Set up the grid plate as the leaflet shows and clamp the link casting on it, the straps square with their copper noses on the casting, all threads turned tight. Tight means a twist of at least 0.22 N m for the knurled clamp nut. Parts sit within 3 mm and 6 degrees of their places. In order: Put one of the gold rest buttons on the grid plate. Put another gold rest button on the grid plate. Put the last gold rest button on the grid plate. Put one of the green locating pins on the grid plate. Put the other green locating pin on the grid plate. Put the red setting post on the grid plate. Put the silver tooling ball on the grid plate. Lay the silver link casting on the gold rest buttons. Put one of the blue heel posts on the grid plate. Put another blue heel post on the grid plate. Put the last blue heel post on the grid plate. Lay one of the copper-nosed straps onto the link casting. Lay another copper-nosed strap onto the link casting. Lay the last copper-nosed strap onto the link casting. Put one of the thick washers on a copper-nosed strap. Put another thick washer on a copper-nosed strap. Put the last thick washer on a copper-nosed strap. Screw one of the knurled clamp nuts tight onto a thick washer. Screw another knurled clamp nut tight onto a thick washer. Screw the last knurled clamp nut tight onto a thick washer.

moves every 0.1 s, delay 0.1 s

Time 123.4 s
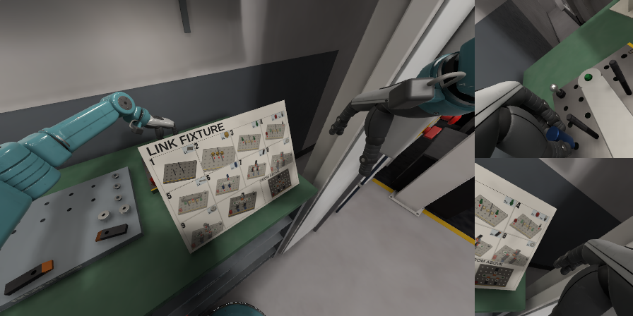C544 R555550308500600500504500600096t515488623i521606624m504606625e621526267 L431604380500600500433500426012t515468625i522440626m504442625e402554294

L500504498
L500506499500500499500
L500506500
L501509500
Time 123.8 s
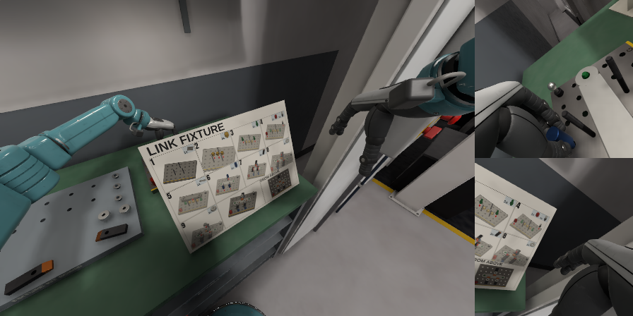C544 R555550308500600500504500600096t515488623i521606624m504606625e621526267 L431606379501600500433501426012t515468625i522440626m504442625e401555293

L500510500
L500507500
hold
hold
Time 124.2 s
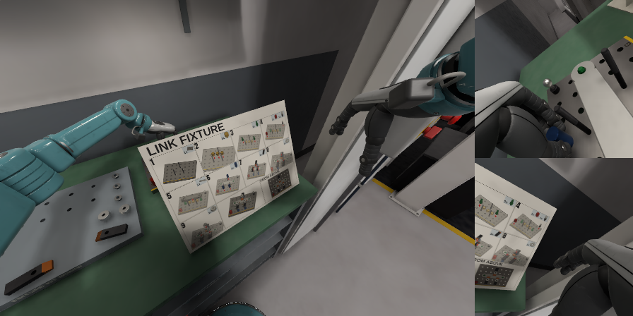C544 R555550308500600500504500600096t515488623i521606624m504606625e621526267 L431609379502600500433501426012t515468625i522440626m504442625e402557293

Lt501494498i499505498m500502499
Lt501500500i500501500m500501500
Lt500501500i500499500m500499500
Lt500501500i500498500m500498500
Lt500502500i500497500m500497500
